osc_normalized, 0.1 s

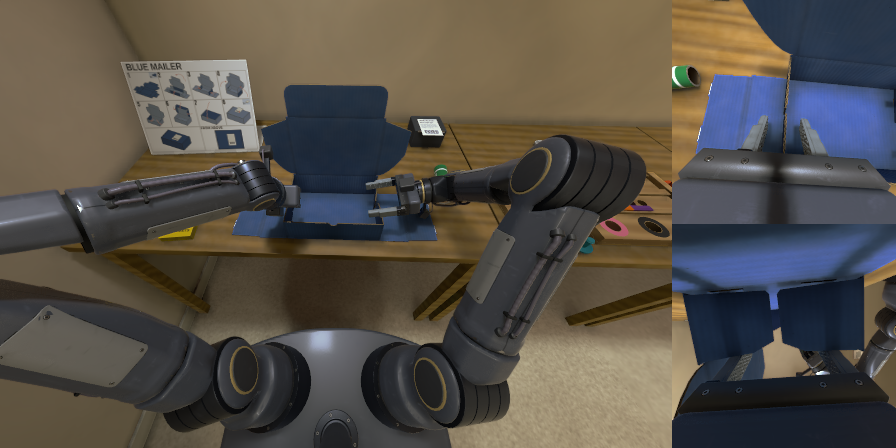R 478 -100 81, 2 97 -24, -100 2 0, 95. L 461 137 89, 59 -2 -81, -3 -100 0, 45. Base. Head 0 53. Camera 45 0 542, 60 0 -80, 0 -100 0

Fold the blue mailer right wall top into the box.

[0.000, 0.000, 0.000, 0.000, 0.000, 0.000, -0.73, 0.046, -0.013, -0.065, 0.000, 0.000, 0.000, 0.18, 0.000, 0.000, 0.000, 0.000, 0.000]
